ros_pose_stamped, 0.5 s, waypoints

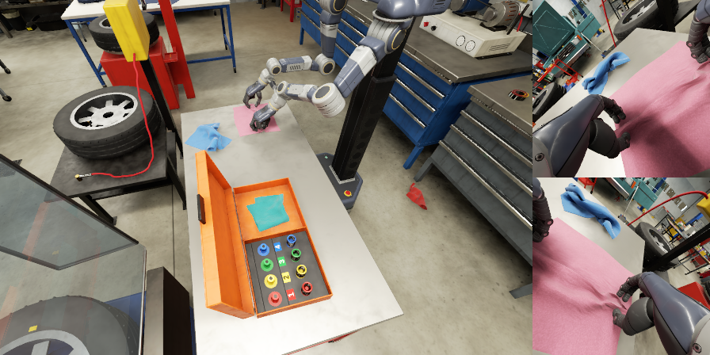R 487 -180 13, 2 0 -100, 100 -6 2, 23, tips 16 35 121, 23 74 125, 6 71 123, -10 40 62, -21 40 56. L 495 24 14, 2 0 -100, -100 6 -2, 26, tips 16 -33 121, 23 -75 125, 6 -74 123, -10 -40 62, -21 -39 56. Base. Camera 720 991 817, -16 -61 -77, -97 26 -1
right_pose: {position: {x: 0.4873, y: -0.1798, z: 0.0135}, orientation: {x: 0.727, y: 0.687, z: 0.008, w: 0.008}}
right_gripper: {position: 0.0228}
right_thumb: {thumb_x: 0.0165, thumb_y: 0.0348, thumb_z: 0.1208}
right_index: {index_x: 0.0226, index_y: 0.0738, index_z: 0.1246}
right_middle: {middle_x: 0.0062, middle_y: 0.0713, middle_z: 0.1231}
right_ring: {ring_x: -0.0096, ring_y: 0.0403, ring_z: 0.0616}
right_little: {little_x: -0.0208, little_y: 0.0398, little_z: 0.0559}
left_pose: {position: {x: 0.4954, y: 0.0243, z: 0.0136}, orientation: {x: -0.687, y: 0.727, z: -0.009, w: 0.006}}
left_gripper: {position: 0.0262}
left_thumb: {thumb_x: 0.0163, thumb_y: -0.0330, thumb_z: 0.1213}
left_index: {index_x: 0.0228, index_y: -0.0747, index_z: 0.1246}
left_middle: {middle_x: 0.0062, middle_y: -0.0737, middle_z: 0.1231}
left_ring: {ring_x: -0.0101, ring_y: -0.0401, ring_z: 0.0621}
left_little: {little_x: -0.0209, little_y: -0.0391, little_z: 0.0559}
base: {forward: 0.0000, left: 0.0000, turn_left: 0.000}

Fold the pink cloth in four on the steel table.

right_pose: {position: {x: 0.4853, y: -0.1799, z: 0.0095}, orientation: {x: 0.727, y: 0.687, z: 0.004, w: 0.003}}
right_gripper: {position: 0.0443}
right_thumb: {thumb_x: 0.0150, thumb_y: 0.0152, thumb_z: 0.1248}
right_index: {index_x: 0.0237, index_y: 0.0774, index_z: 0.1255}
right_middle: {middle_x: 0.0062, middle_y: 0.0771, middle_z: 0.1257}
right_ring: {ring_x: -0.0096, ring_y: 0.0407, ring_z: 0.0652}
right_little: {little_x: -0.0210, little_y: 0.0393, little_z: 0.0584}
left_pose: {position: {x: 0.4932, y: 0.0247, z: 0.0115}, orientation: {x: -0.687, y: 0.726, z: -0.006, w: 0.004}}
left_gripper: {position: 0.0455}
left_thumb: {thumb_x: 0.0149, thumb_y: -0.0148, thumb_z: 0.1241}
left_index: {index_x: 0.0239, index_y: -0.0767, index_z: 0.1255}
left_middle: {middle_x: 0.0062, middle_y: -0.0770, middle_z: 0.1252}
left_ring: {ring_x: -0.0101, ring_y: -0.0397, ring_z: 0.0640}
left_little: {little_x: -0.0209, little_y: -0.0391, little_z: 0.0574}
base: {forward: 0.0001, left: 0.0001, turn_left: 0.000}
